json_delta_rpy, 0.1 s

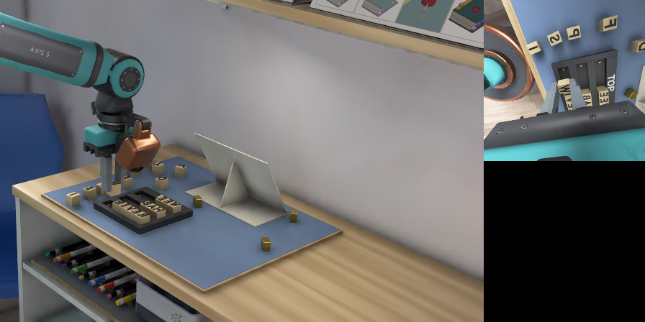R 544 -23 851, -2 0 -100, 100 -3 -2, 21. Camera -392 -1174 1490, 70 61 -36, 68 -73 7

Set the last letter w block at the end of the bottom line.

{"arm": {"position": {"x": -0.2, "y": -0.2, "z": -0.6}, "grip": 0.00}}
